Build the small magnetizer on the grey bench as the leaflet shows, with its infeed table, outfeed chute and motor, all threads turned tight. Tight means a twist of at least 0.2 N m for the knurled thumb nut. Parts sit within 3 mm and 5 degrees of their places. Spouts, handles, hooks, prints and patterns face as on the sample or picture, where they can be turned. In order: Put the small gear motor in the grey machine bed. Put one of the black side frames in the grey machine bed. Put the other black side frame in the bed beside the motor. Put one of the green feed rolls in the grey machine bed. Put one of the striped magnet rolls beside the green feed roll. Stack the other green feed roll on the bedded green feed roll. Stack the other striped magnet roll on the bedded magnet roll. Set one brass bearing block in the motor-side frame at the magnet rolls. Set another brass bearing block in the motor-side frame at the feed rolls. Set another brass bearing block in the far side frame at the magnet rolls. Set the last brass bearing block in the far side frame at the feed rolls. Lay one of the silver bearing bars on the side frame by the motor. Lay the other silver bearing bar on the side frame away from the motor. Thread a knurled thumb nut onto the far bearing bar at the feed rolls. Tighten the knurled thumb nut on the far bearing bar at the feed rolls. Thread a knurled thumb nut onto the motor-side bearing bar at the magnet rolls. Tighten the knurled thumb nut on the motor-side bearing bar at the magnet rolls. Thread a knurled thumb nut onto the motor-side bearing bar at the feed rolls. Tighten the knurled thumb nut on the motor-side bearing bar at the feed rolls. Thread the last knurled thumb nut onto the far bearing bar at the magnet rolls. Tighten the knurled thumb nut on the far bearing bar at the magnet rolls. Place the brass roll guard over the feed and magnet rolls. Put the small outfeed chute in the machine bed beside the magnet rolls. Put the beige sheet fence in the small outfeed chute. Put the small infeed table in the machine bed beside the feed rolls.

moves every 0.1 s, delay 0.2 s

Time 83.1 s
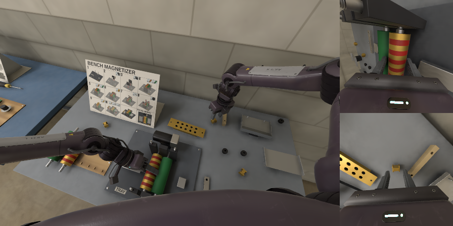C554 R566661358500600500593500537037e598550305 L483664287566573479431569523055e384568271

L489477502
L491470501
L483468504501500503500
L471471507502500506500
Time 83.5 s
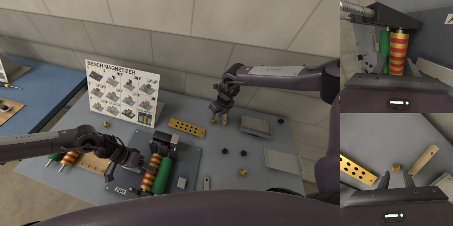C554 R566661358500600500593500537037e598550305 L480658288566573479431569523055e382565267

L461476510502500508500
L454482512502500509500e491481483
L450488513503501510500e493484485
L448493514503501510500e495488487
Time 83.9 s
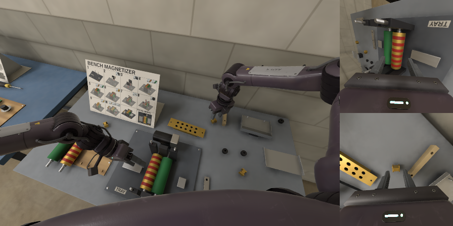C554 R566661358500600500593500537037e598550305 L468646291560578482426563524062e376556259

L448497513503500510500
L448499513503500510500
L448500514503500510500
L448500514502500509500
